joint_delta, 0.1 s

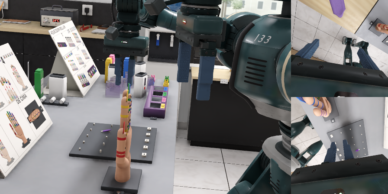R joints 101 30 -84 102 102 -97 5, 431 -84 231, 1 3 -100, 92 -38 0, 21. L joints -15 125 33 104 126 -94 30, 380 340 332, 0 0 -100, 0 -100 0, 110. Torso joints 354. Base. Camera 619 1072 512, -20 -94 -27, -98 19 7

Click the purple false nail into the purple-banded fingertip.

R467621490592453566622500 L500500500500499500500500 B500500500
